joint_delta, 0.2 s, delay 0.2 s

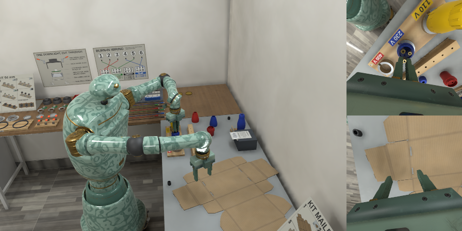R joints 113 5 -109 37 -103 105 -140, 682 -117 110, 0 0 -100, 68 73 0, 66. L joints 115 65 -97 128 130 -108 62, 420 266 100, -1 0 -100, 59 81 -1, 9. Torso joints 210. Base. Camera 941 -1133 1045, -31 81 -49, 94 32 -6

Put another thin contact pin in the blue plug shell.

R500499500499500500499500 L468501496502456525489491 B500500500
